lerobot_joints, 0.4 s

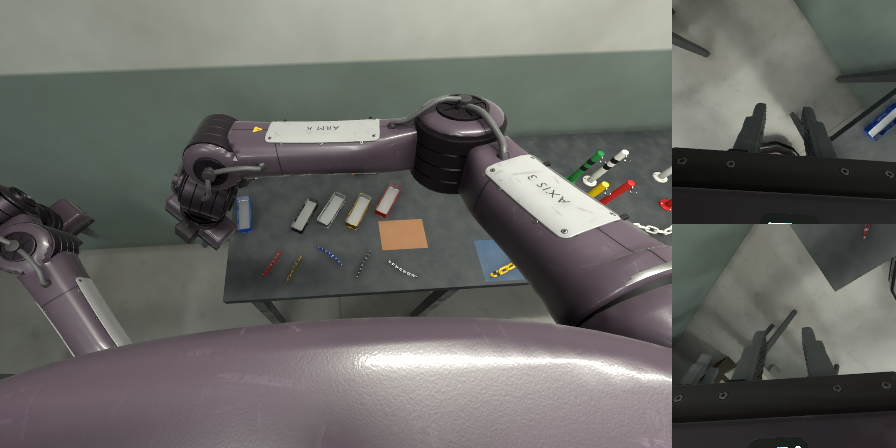R joints 75 -10 -94 76 -57 -18 24, 403 256 1085, 12 44 -89, -56 -71 -43, 36. L joints 1 3 36 109 10 -93 2, 416 504 1058, 24 19 -95, 74 -67 5, 36. Torso joints 944. Camera 120 -1 1636, 46 -3 -88, -6 -100 0
{"right_j1.pos": 74.9, "right_j2.pos": -9.5, "right_j3.pos": -94.3, "right_j4.pos": 76.3, "right_j5.pos": -56.7, "right_j6.pos": -17.8, "right_j7.pos": 23.6, "right_grip.pos": 33, "left_j1.pos": 1.2, "left_j2.pos": 2.7, "left_j3.pos": 36.4, "left_j4.pos": 108.9, "left_j5.pos": 9.5, "left_j6.pos": -93.4, "left_j7.pos": 2.4, "left_grip.pos": 33, "t1.pos": 944.4}

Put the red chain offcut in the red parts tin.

{"right_j1.pos": 85.9, "right_j2.pos": -11.0, "right_j3.pos": -104.0, "right_j4.pos": 74.1, "right_j5.pos": -63.9, "right_j6.pos": -5.4, "right_j7.pos": 27.7, "right_grip.pos": 33, "left_j1.pos": 1.3, "left_j2.pos": 2.7, "left_j3.pos": 36.4, "left_j4.pos": 109.0, "left_j5.pos": 9.5, "left_j6.pos": -93.7, "left_j7.pos": 2.3, "left_grip.pos": 33, "t1.pos": 942.5}
